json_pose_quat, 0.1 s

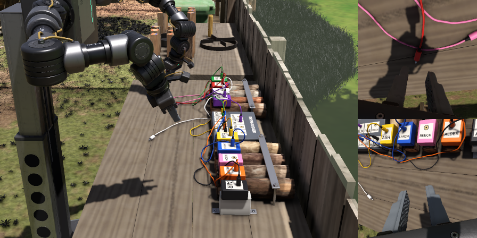R 478 -401 1145, 33 41 -85, 33 -89 -30, 27. L 407 400 965, -30 16 -94, -48 -88 0, 27. Base. Camera 537 -1652 1701, -3 91 -42, 100 4 0
{"right": {"position": [0.478, -0.401, 1.145], "rotation": [0.188, -0.952, -0.134, -0.201], "gripper": 0.027}, "left": {"position": [0.407, 0.400, 0.965], "rotation": [0.042, -0.954, 0.245, 0.166], "gripper": 0.027}, "base": [0.000, 0.000, 0.000]}

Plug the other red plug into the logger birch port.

{"right": {"position": [0.477, -0.401, 1.145]}, "left": {"position": [0.405, 0.400, 0.962], "rotation": [0.042, -0.953, 0.245, 0.171]}}
